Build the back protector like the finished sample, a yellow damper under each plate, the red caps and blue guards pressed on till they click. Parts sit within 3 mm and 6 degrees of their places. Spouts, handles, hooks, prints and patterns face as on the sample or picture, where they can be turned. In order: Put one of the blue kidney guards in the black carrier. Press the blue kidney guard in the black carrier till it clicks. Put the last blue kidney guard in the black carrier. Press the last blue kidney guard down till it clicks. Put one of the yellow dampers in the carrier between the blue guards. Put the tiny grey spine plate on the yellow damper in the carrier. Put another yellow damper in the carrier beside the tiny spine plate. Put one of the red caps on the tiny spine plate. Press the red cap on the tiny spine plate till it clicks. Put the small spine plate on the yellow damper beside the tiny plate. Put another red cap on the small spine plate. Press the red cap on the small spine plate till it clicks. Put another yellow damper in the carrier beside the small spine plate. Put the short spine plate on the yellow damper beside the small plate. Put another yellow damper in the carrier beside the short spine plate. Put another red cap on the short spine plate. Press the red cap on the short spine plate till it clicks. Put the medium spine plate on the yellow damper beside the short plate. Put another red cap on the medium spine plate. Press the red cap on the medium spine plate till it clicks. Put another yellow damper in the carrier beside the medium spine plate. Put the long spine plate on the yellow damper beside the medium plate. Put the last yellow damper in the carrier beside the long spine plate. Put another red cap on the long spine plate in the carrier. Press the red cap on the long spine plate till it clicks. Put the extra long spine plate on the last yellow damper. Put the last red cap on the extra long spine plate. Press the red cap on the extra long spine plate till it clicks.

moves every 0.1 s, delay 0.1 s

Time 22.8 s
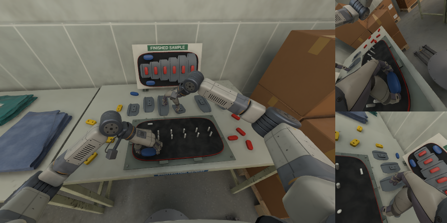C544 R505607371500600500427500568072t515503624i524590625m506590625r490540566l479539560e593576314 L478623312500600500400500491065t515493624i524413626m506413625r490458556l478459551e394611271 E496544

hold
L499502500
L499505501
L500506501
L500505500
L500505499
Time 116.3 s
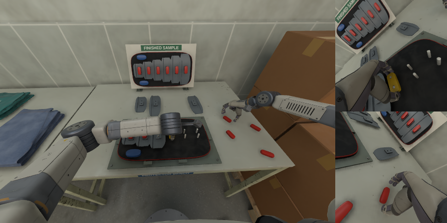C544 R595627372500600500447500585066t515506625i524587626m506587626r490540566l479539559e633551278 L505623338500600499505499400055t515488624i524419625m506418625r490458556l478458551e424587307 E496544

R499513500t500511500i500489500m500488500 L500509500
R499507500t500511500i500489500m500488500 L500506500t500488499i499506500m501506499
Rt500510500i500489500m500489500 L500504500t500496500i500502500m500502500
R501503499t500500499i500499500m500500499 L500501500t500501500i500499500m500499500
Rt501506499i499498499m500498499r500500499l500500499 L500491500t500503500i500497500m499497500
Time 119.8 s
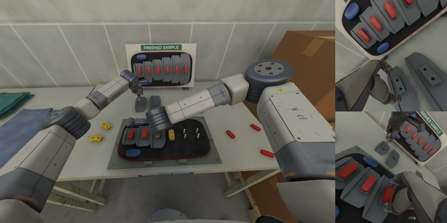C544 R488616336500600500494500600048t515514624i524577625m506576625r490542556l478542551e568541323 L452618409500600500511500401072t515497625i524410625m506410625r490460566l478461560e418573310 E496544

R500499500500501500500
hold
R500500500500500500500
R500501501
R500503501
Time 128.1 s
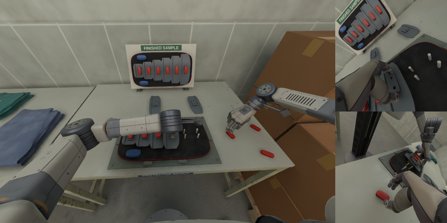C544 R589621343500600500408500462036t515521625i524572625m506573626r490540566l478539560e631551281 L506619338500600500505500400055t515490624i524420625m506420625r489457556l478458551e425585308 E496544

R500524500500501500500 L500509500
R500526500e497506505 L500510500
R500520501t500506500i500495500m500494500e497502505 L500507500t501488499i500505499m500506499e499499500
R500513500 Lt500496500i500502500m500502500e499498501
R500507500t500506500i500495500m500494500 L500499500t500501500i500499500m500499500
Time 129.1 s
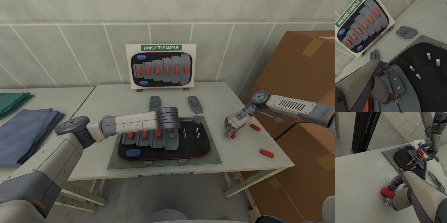C544 R589631343500600500407500463021t515527625i524563626m506562626r490540566l478539560e629553284 L503615338500600500497500400060t515493624i524417625m506417626r489457556l478458551e420582308 E496544

R499496500t501513496i499496498m500495497r500500497l501500497 L459497500500519500500r500501504l501502506e444489476
R499483500t501518495i499494498m499493497 L458500499500519500500r500502505l501501503
R497469500500502500500r500500497l501500497 L458500498500519500500l501502503
R484463498500504500500t501515496i499493498r500500497l501500497 L457500498500519500500r501502503l501501503
R468464498500505500500m500492497r500500497e501488497 L457500498500519500500r500500502
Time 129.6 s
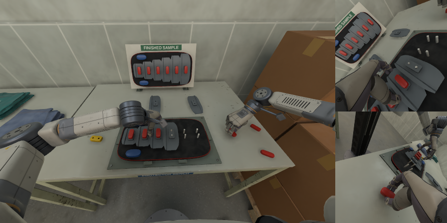C544 R588624343500600500407500463019t515528625i524563625m506562625r490540563l479539557e631552282 L482613337500600500463500407072t515497624i524410625m506410625r490460563l478461556e392577294 E496544

R455475498500505500500r500500497l500500498e497488504 L457500499499519500500r500500502
R449486497500506500500e494493510 L457500500499520500500l500500501
R446494497500506501500r500501497l500501498e492496513 L458501500500520500500l500500501
R445499497500506501500e489495517 L458500499500519500500
R444500497500506500500e486493520 L457500499500519500500
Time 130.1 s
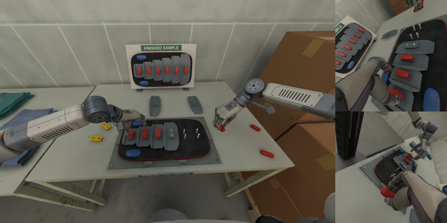C544 R565613341500600500404500473019t515528625i524563625m506562625r490540559l479539553e629547284 L459613336500600500432500426072t515497624i524410625m506410625r490460566l479461559e373571274 E496544

R444500497500506500500r499501498l500501499e483493523 L457500499500519500500
R445500497500505501500e481494524 L458501499500519500500
R445500497500505501500e478492525 L458500498500520500500
R445500497500506501500t502515496r500502499l500501499e473490527 L458500498500520500500
R444500497500506500500 L457500499500520500500
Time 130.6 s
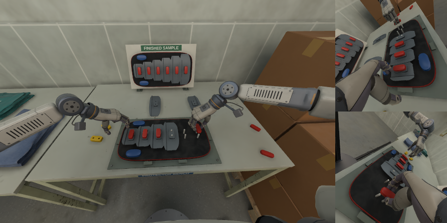C544 R535613339500600500401500483019t515528625i524563625m506562625r490542557l479541552e619543297 L436613335500600500411500454072t515497624i524410625m506410625r490460566l479461559e365567261 E496544

R446500497501506500500 L458502499500520500500
R448501497501505501500 L458503499500520500500
R461507498500504501500e472494519 L458506499500520501500
R476511499500504501500 L461509499500519501500
R489508500 L470515499499517500500
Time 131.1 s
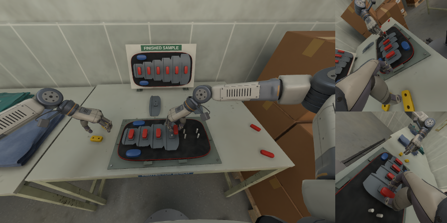C544 R508614338500600500400500493019t516528625i524563625m506562625r490543556l478542551e602539310 L413614335500600500401500489072t515497624i524410625m506410625r490460566l479461559e365567258 E496544

L480518499500514500500
L490513499500508501500
L497505500500503501500
hold
hold
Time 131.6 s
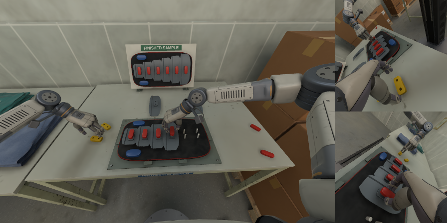C544 R505616338500600500400500495019t516528625i524563625m506562625r490543556l478542551e600538312 L403620334500600500400500509072t515497624i524410625m506410625r490460566l479461559e366569261 E496544

hold
hold
R499501500500497500500
R498502501500495500500
R499503501500496500500
R500504501
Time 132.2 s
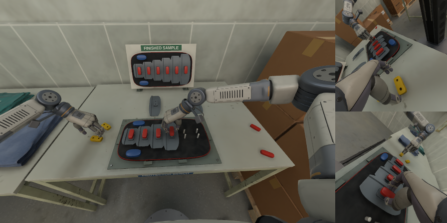C544 R505617338499600500400499490019t516528625i524563625m506562625r490543556l478542551e599540312 L403620334500600500400500509072t515497624i524410625m506410625r490460566l479461559e366569261 E496544

R500505500
R500505500
R500505500
R500505500
R500504500500500499500
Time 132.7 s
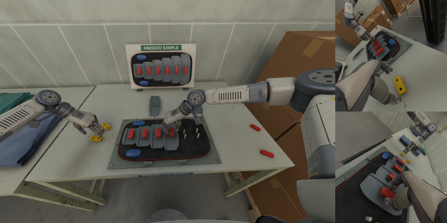C544 R505619338499600500401499490019t516528625i524563625m506562625r490543556l478542551e599542313 L403620334500600500400500509072t515497624i524410625m506410625r490460566l479461559e366569261 E496544

hold
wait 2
R500500500t500508498i499496499m500496499
R500499500t499500500i500499500m500499500
R500496500t500498500i500502500m500502500
R501493500t500496500i500504500m500504500
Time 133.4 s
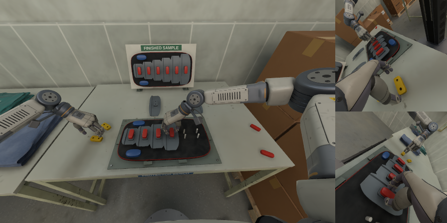C544 R505619338500600500401500490021t515527625i524563626m507562626r490543556l478542551e598542313 L403620334500600500400500509072t515497624i524410625m506410625r490460566l479461559e366569261 E496544

R502490500t500495500i500507500m500508500r500499502l500499501
R503490500t500497500m500507500r500497503l501497503e503493497
R507491500r500499505l500499504e506494495
R511494501t500501500m500501500r500499503l500499503e509498494
R512500501r500500502l500501504e510502494
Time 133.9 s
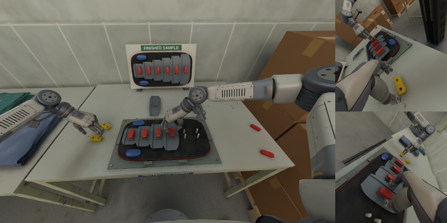C544 R507615338500600500401500490033t515522625i524570626m507571626r490541560l478540554e600539311 L403620334500600500400500509072t515497624i524410625m506410625r490460566l479461559e366569261 E496544

R511505501r500499505l501499504e509503495
R507508500l501499504
R502510500r500499503
R500512500r500500502
R501517500
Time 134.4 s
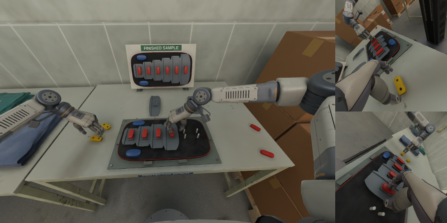C544 R511617338499600500401500490031t515523625i524569625m507569625r490540565l479539559e603541310 L403620334500600500400500509072t515497624i524410625m506410625r490460566l479461559e366569261 E496544

R502521501
R503525501
R504525501i500505502m500505502
Rm500507503
Ri500508503m500508503
